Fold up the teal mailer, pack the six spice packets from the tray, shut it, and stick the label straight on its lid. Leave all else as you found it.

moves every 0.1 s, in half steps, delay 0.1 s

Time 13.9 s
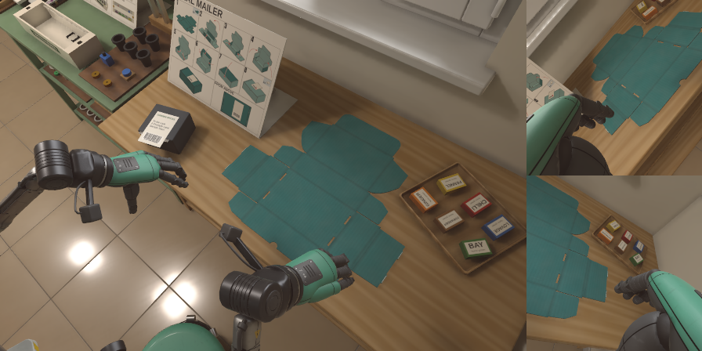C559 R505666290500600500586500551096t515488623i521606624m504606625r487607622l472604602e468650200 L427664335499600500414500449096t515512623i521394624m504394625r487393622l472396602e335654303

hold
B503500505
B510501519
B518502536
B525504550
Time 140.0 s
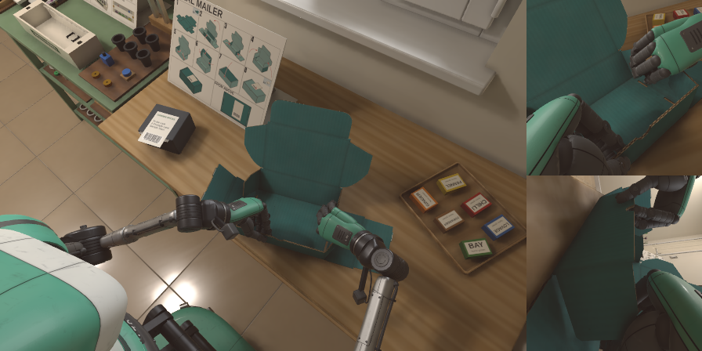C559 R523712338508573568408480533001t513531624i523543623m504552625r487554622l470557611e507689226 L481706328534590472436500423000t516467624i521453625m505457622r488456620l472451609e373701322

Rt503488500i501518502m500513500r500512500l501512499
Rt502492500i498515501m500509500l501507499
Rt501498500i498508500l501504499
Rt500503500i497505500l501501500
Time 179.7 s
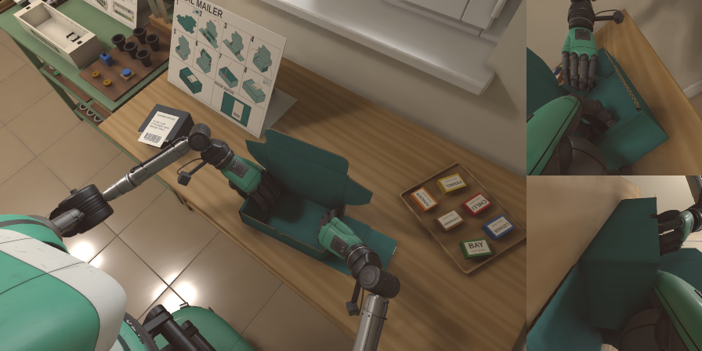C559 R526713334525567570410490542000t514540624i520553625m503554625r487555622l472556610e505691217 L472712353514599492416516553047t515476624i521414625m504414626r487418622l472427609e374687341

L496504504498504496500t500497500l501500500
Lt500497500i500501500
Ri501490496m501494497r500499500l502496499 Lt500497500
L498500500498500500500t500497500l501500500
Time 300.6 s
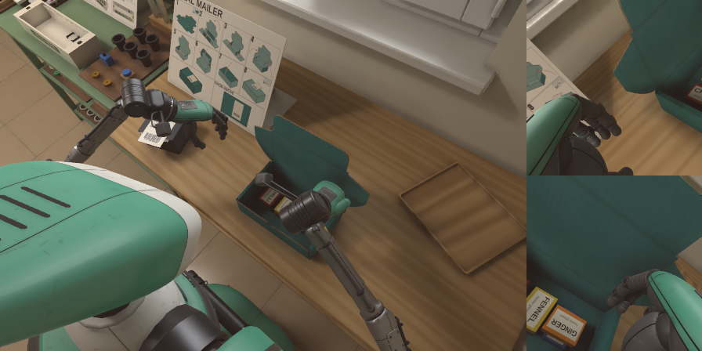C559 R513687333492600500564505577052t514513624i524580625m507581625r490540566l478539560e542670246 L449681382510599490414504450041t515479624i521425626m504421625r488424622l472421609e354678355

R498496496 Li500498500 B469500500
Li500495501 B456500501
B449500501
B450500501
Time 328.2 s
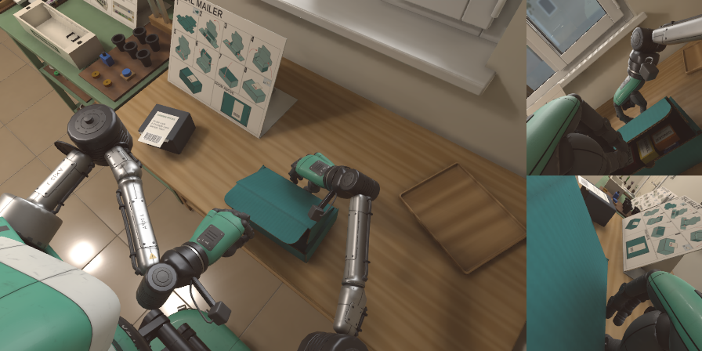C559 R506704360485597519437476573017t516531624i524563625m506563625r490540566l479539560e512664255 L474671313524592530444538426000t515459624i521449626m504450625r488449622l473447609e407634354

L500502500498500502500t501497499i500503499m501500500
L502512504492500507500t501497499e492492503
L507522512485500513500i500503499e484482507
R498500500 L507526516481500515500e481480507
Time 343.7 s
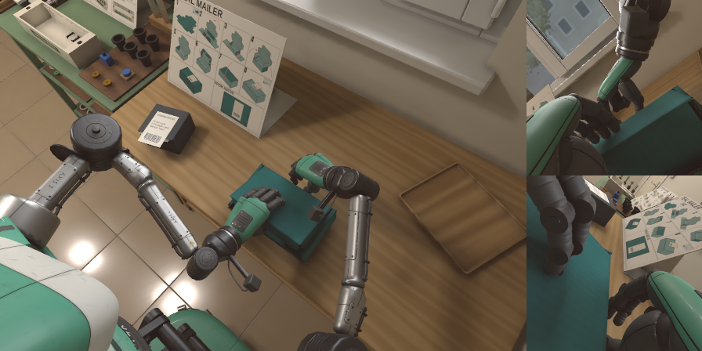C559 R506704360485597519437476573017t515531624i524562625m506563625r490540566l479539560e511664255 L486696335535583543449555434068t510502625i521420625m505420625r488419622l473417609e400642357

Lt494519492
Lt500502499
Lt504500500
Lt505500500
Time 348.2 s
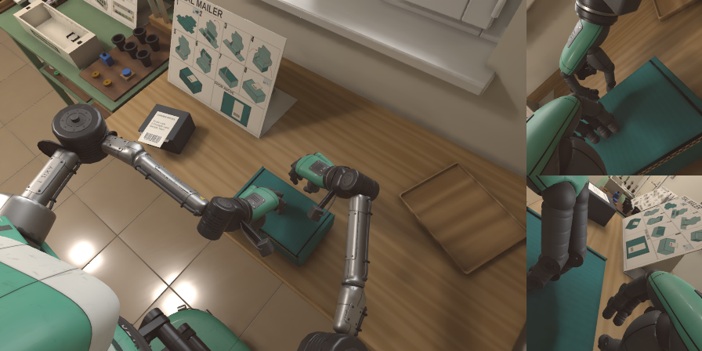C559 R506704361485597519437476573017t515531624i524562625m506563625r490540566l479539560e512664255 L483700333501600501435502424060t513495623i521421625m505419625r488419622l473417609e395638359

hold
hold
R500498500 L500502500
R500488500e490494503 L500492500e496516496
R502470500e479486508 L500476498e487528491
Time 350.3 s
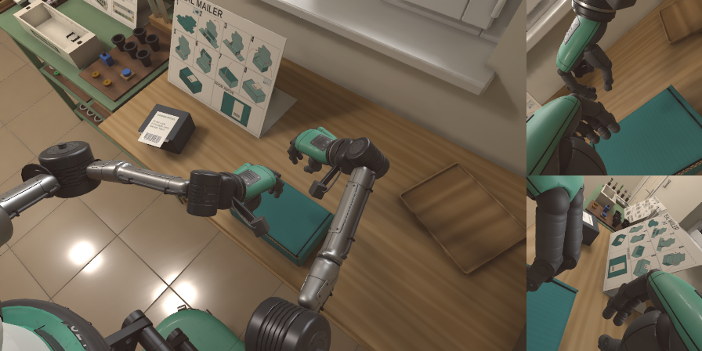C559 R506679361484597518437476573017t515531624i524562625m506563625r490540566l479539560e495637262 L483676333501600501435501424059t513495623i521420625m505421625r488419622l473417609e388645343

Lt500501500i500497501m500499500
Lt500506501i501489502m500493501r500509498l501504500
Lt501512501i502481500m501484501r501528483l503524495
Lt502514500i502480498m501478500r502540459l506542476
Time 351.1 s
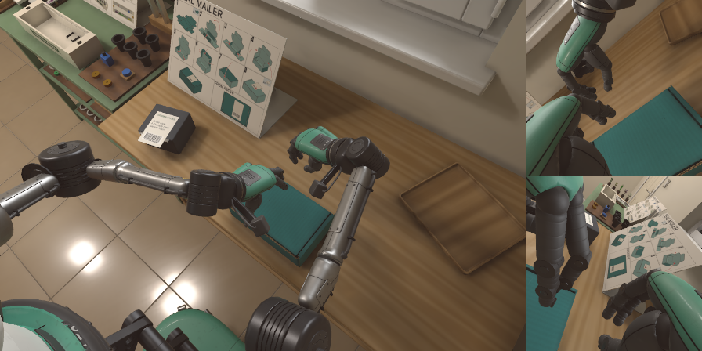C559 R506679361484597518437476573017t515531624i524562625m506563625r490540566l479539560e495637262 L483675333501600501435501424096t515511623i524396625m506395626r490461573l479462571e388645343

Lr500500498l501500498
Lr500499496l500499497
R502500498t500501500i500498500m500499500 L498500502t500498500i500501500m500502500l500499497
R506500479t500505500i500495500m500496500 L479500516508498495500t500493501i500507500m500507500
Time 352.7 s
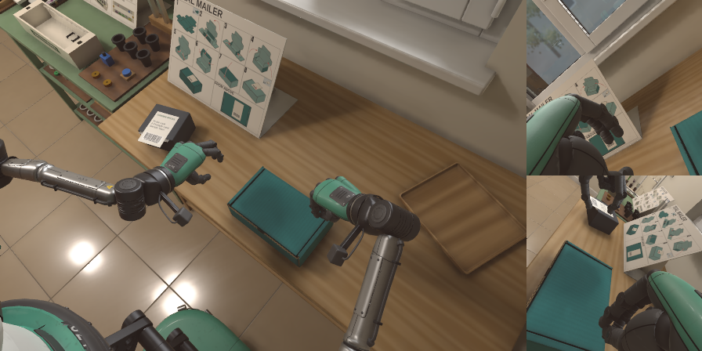C559 R514680328489598514438482576000t515542624i524550625m506550625r490540565l479539558e503656232 L450677359526588539449547428034t515478624i524429625m506429625r490460566l479461560e342637344

Rt500502499i499498499m500500499r500500497l501501498 L439508541517494487500t499500500i500501500m500501500
Rr500500497l500500498 L436508533517492489500t500499500
Rt500502499i500498499r500501498l500501498 L434510527517492491500i500499500m500499500
Rm499499500 L432514523517492491500t500499500
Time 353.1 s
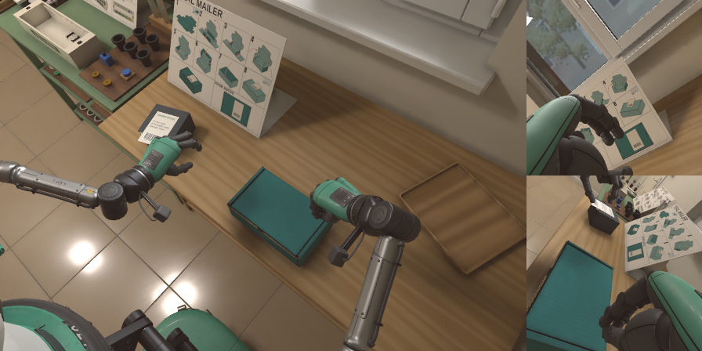C559 R514680328489598514438483576000t515542624i524550625m507551625r490540561l479540555e503656232 L437678368532579552457561433031t515477624i523431625m506431625r490460566l479461560e330630341

L432514523517492491500
Rl500500501 L432514523515492491500
Rt500503499i499498499 L432514523515492491500
L431514521516492493500
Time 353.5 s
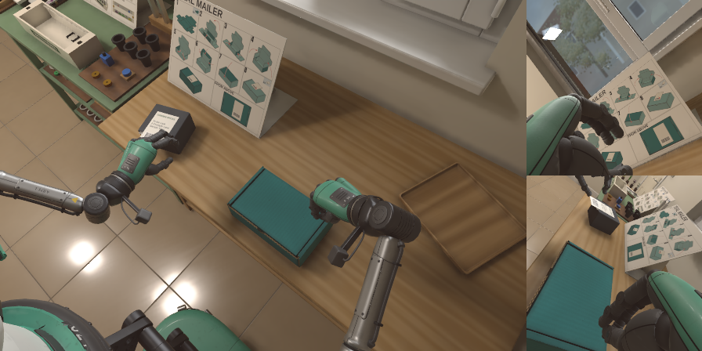C559 R514680328489598514438483576000t515542624i524550625m506551625r491541560l479541554e503656232 L422681373534570563465571439031t515477624i524430625m506430625r490460566l479461560e323624337

L431516521516492493500
L432514523517492491500
L432514523517492491500
L433516521516492493500
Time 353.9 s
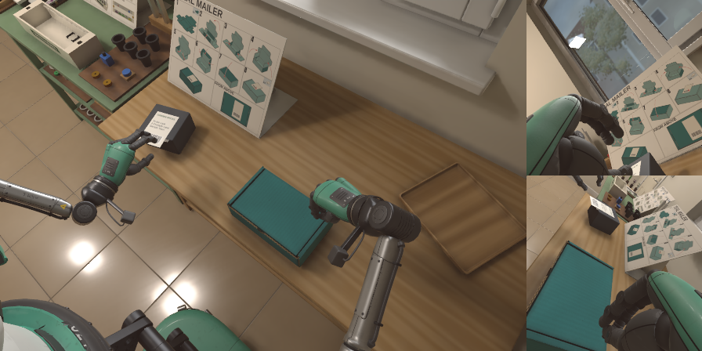C559 R514680328489598514438483576000t515542624i524550625m506551625r490541560l479541555e503656232 L407683379535560572473580447032t515477624i524430625m506430625r490460566l479461560e319620335

L435514521516494493500
L455510513510496495500
L482504505
hold
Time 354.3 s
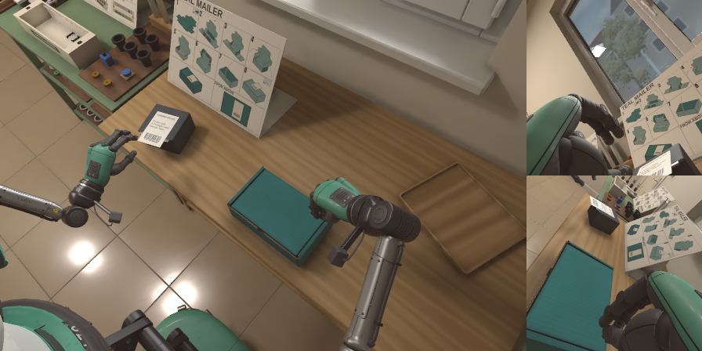C559 R514680328489598514438483576000t515542624i524550625m506551625r490541560l479541555e503656232 L394686383535550579480586454031t515477624i524430625m506430625r490460566l479461560e318619334

hold
hold
L500498500
L500508504
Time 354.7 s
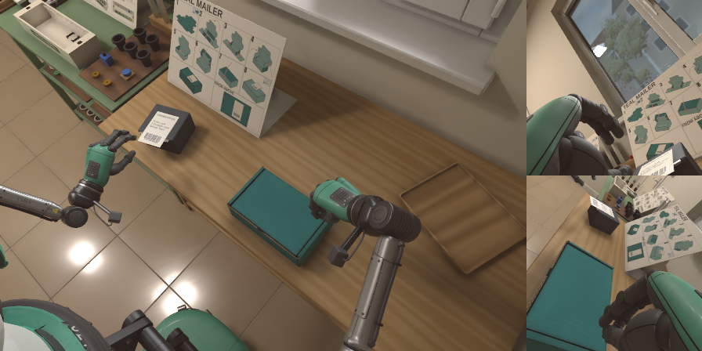C559 R514680328489598514438483576000t515542624i524550625m506551625r490541560l479541555e503656232 L394686383534550579480586454031t515477624i524430625m506430625r490460566l479461560e318619334

L505534514502498500500
L508556521
L510562523
L510552527
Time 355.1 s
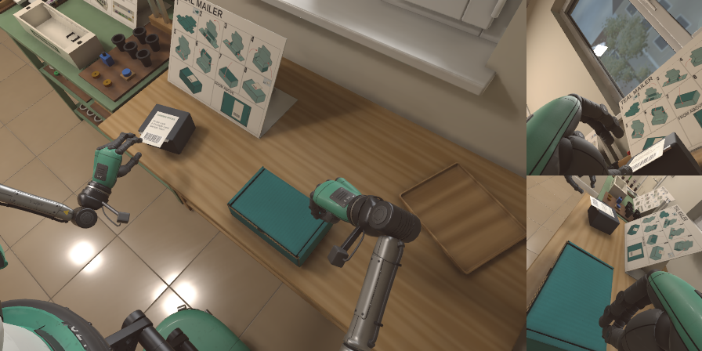C559 R514680328489598514438483576000t515542624i524550625m506551625r490541560l479541555e503656232 L395694386534549580480587455031t515477624i524430625m506430625r490460566l479461560e320626334

L513534535
L517518539e521518508
L517506537
L512500531
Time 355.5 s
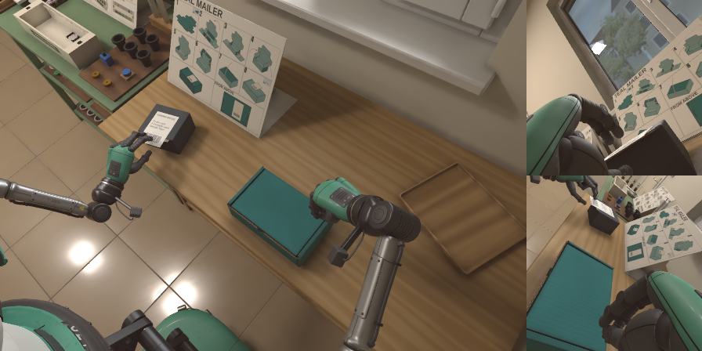C559 R514680328489598514438483576000t515542624i524550625m506551625r490541560l479541555e503656232 L398701394534549580481587455031t515477624i524430625m506430625r490460566l479461560e325634335

L505500516
hold
hold
Lt500495500i500504500m500505500
Li500505500
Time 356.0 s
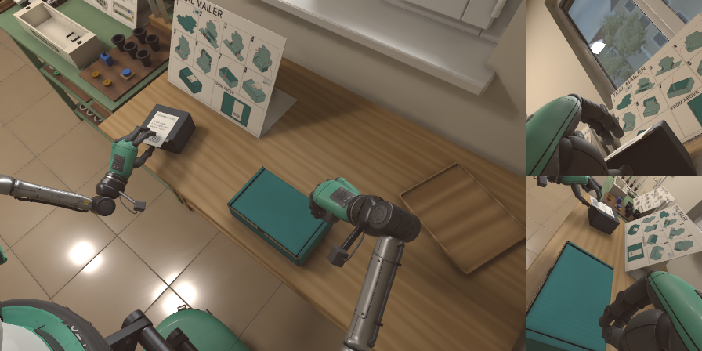C559 R514680328489598514438483576000t515542624i524550625m506551625r490541560l479541555e503656232 L399701397534549580480587455031t515477624i524430625m506430625r490460566l479461560e327634336

Lt500495500m500505500
Lt500495500i500505500m500505500
Lt500496500i500505500m500505500
Lt500496500i500505500m500505500
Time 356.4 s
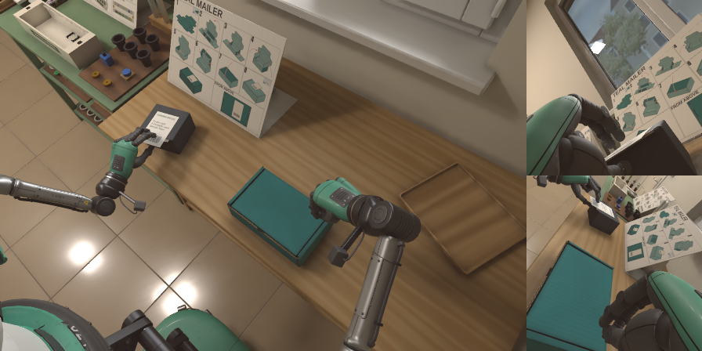C559 R514680328489598514438483576000t515542624i524550625m506551625r490541560l479541555e503656232 L399701397533550580480587454020t515471624i524435625m506436625r490460566l479461560e327634336

Lt500496500i500505500m500505500
Lt500496500i500505500m500505500
Lt500495500i500505500m500505500
Lt500495500i500505500m500505500
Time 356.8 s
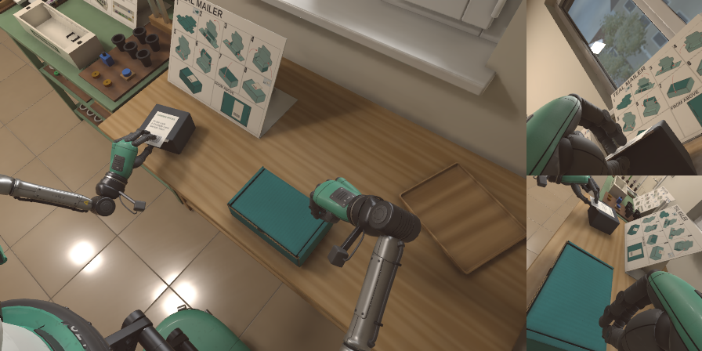C559 R514680328489598514438483576000t515542624i524550625m506551625r490541560l479541555e503656232 L399701397533550580480587455009t515466624i524442626m506442626r490460566l479461560e327634336

Lt500495500i500506500m500501500
Lt500495500i500501500
Li500502499m500502499
Lt500494498i499505498m500505498r500500499l500500499
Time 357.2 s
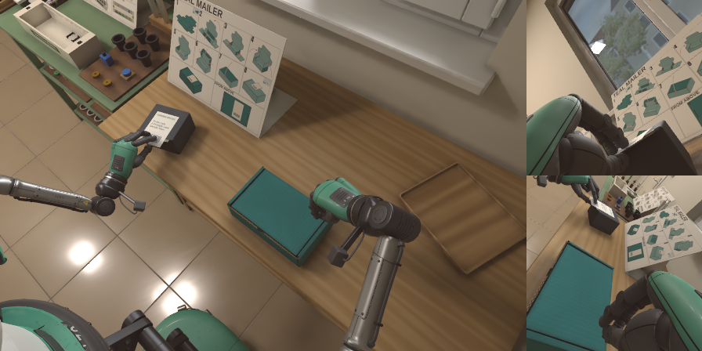C559 R514680328489598514438483576000t515542624i524550625m506551625r490541560l479541555e503656232 L399701397534549580480587455003t515462625i524445626m506444626r490460566l479461560e326634336

Lt501490496i498509497m499508497r500500497l500500497
Lt501486494i497511496m499510495l501500497
Lt501487495r500500497
L500504500498500500500r500500497l501499498
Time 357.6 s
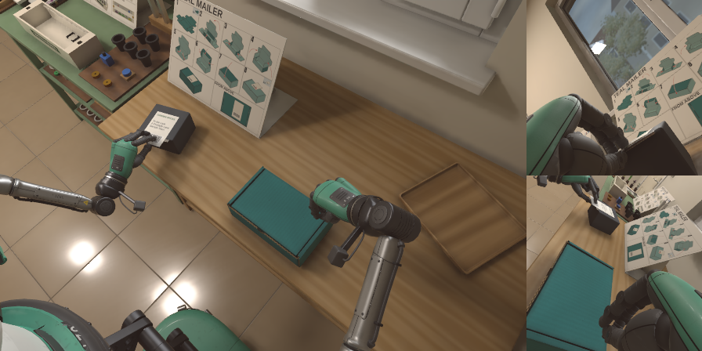C559 R514680328489598514438483576000t515542624i524550625m506551625r490541560l479541555e503656232 L399701397534549580481587455000t515459624i524446626m506445626r490460564l479461557e326634336

Lt501489496m499509496l500500498
Li498509497r500500497l500500498
Lr500500497l500500498
Ll500499498
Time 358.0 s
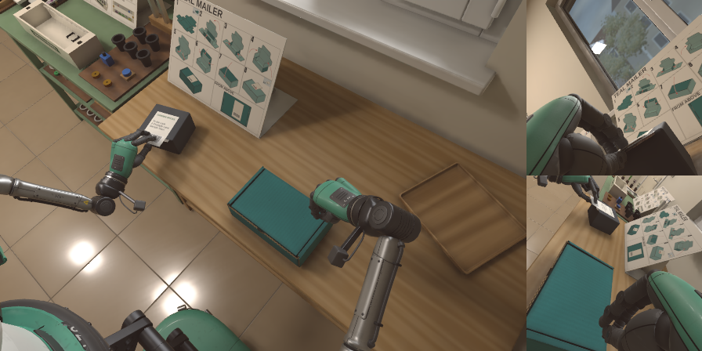C559 R514680328489598514438483576000t515542624i524550625m506551625r490541560l479541555e503656232 L399701397534549580481587455000t515459624i523446626m506446626r490460561l479461555e326634336

Lr500499497l500499498
hold
hold
Lr499499499l500499499
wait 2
L498494494r500499499
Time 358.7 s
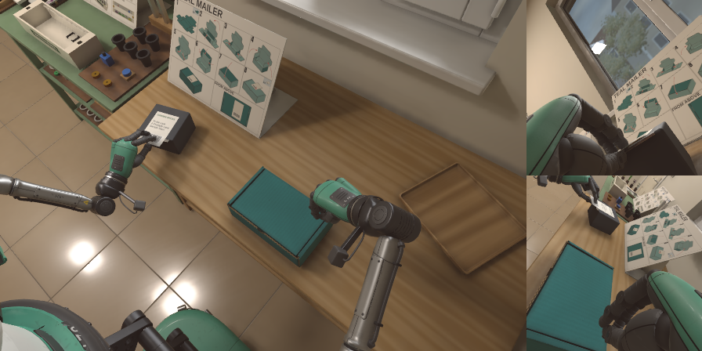C559 R514680328489598514438483576000t515542624i524550625m506551625r490541560l479541555e503656232 L399701397534549580481587455000t515459624i523446626m506446626r490459557l478459552e326634336

L495484486
L490472479
L488458471
L488446473
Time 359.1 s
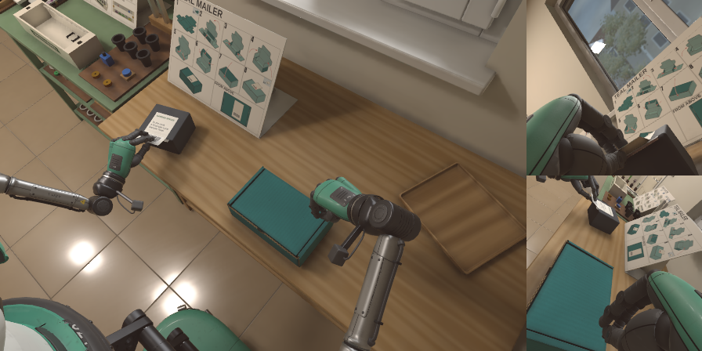C559 R515680328489598513438483576000t515542624i524550625m506551625r490541560l479541555e503656232 L398698395534550580480587454000t515459624i523448625m506448625r490458556l478459551e324631336

L490444475
L490444477i499506497m500505497r500499499
L490448479
L493468486
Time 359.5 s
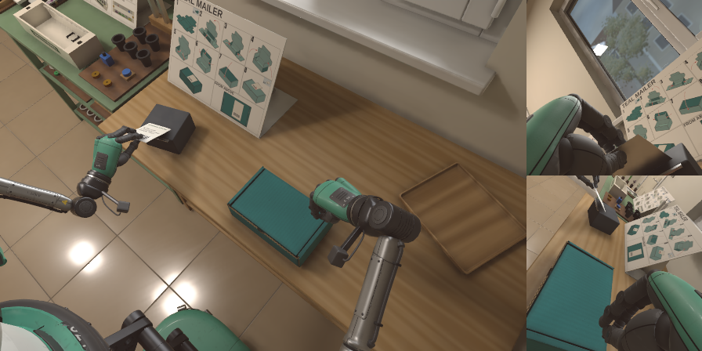C559 R514680328489598514438483576000t515542624i524550625m506551625r490541560l479541555e503656232 L396686389533550580481587454000t515459624i523448625m506448625r490458556l478459551e319621335

L498488496
L500498500
hold
L506500498
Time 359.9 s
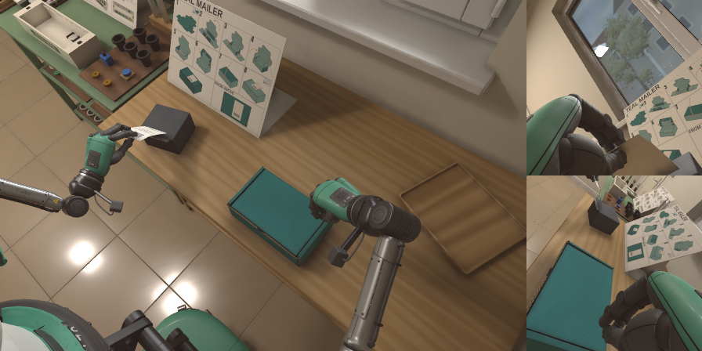C559 R514680328489598514438483576000t515542624i524550625m506551625r490541560l479541555e503656232 L395681388534550580481587454000t515459624i523448625m506448625r490457556l478459551e318617334

L539498479500504500500
L575496458500508500500
L590496449500508500500
L592496449500508500500
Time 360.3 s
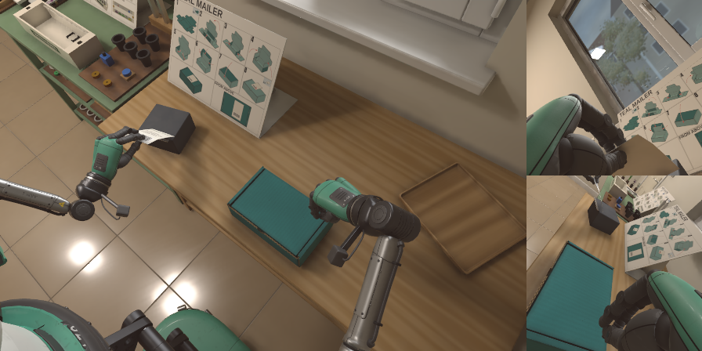C559 R514680328489598514438483576000t515542624i524550625m506551625r490541560l479541555e503656232 L403681383536550579479587455000t515459624i523448625m506448625r490457556l478459551e320621335

L593496451500510500500
L592496449500510500500e541554511
L592496449500510500500
L592496449500510500500
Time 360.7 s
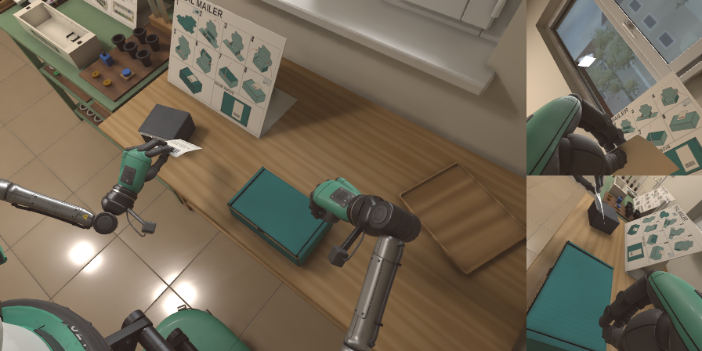C559 R514680328489598514438483576000t515542624i524550625m506551625r490541560l479541555e503656232 L424680372541550577477587456000t515459624i523448625m506448625r490457556l478459551e327634337

L590496447500510500500
L588496443500510500500
L586498441498510500500e560550497
L584498440498510500500e566546495
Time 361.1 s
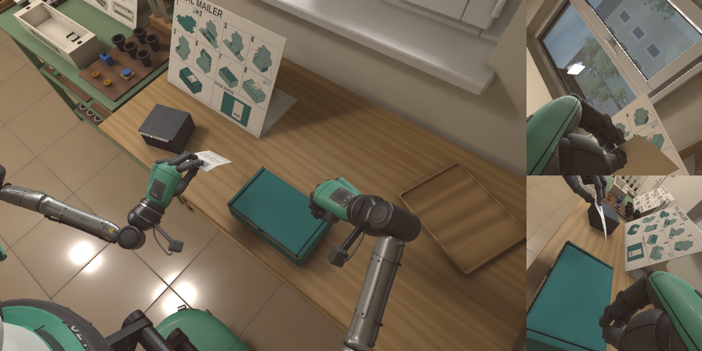C559 R514680328489598514438483576000t515542624i524550625m506551625r490541560l479541555e503656232 L444680360546549574474587458000t515459624i523448625m506448625r490457556l478459551e339647337

L586496437500510500500e568544491
L586496437500510500500
L584496438500510500500
L584496438500510500500
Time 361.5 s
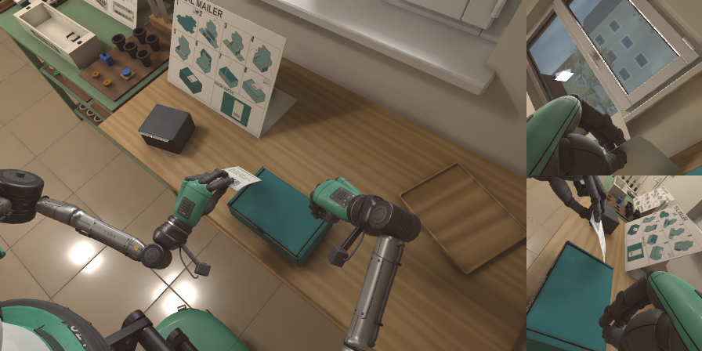C559 R514680328489598514438483576000t515542624i524550625m506551625r490541560l479541555e503656232 L463679347551550570471587460000t515459624i523448625m506448625r490457556l478459551e354657335

L584494438500512500500e575528480
L578494442500510500500e571520483
L547496464500506500500
L515500489
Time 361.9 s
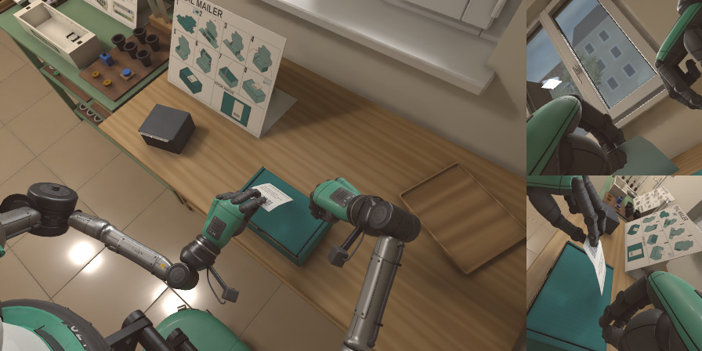C559 R514680328489598514438483576000t515542624i524550625m506551625r490541560l479541555e503656232 L481678333556549567468587462000t515459624i523448625m506448625r490457556l478459551e371664330

L500500500
hold
L500500504
L509508515
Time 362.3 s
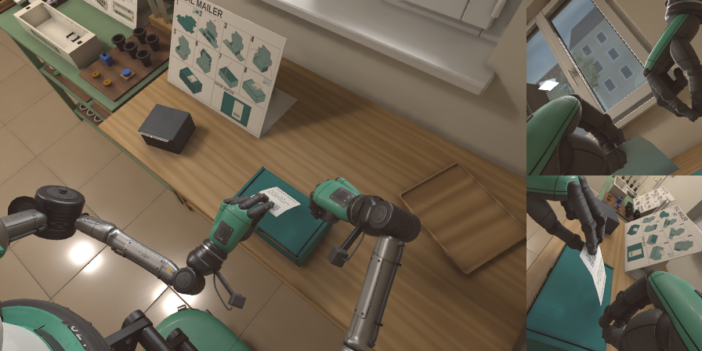C559 R514680328489598514438483576000t515542624i524550625m506551625r490541560l479541555e503656232 L483678332556549566468587463000t515459624i523448625m506448625r490457556l478459551e373664329

L516518525
L516526523
R498500502 L511528517
R491508515498498498500 L504526506
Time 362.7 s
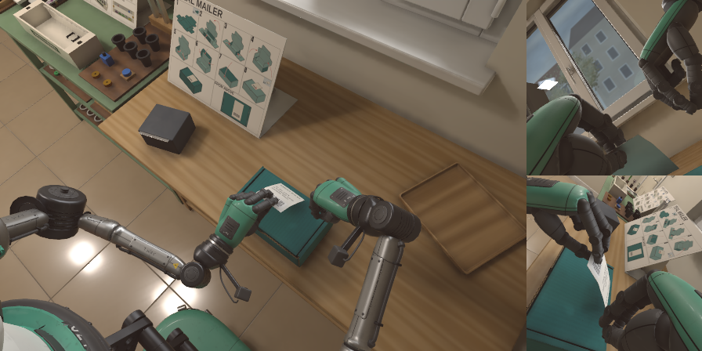C559 R514680328489598514438483576000t515542624i524550625m506551625r490541560l479541555e503656232 L486682336556550566468587463000t515459624i523448625m506448625r490457556l478459551e374664329

R482516527496496494500 L498524498
R478518534494494494500 L493526492
R477518536494496494500 L489530489
R477518536496496494500 L489530487
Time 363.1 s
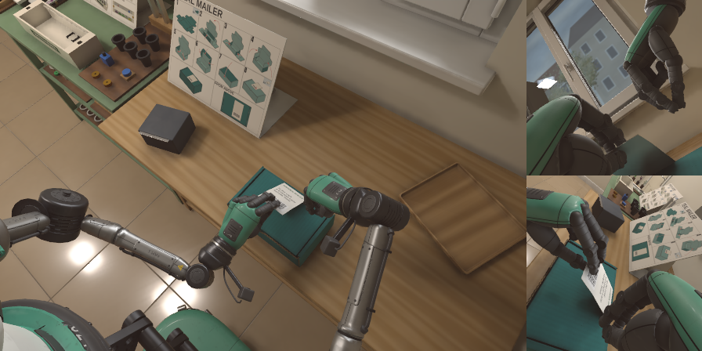C559 R511683333491599510435487575000t515542624i524550625m506551625r490541560l479541555e502654238 L486688336556550566467587463000t515459624i523448625m506448625r490457556l478459551e374666327

R476518534496496494500 L489530487e502504494
R478518534494496494500 L491528491
R480516532496496494500 L496522494
R488510521498498496500 L498514496
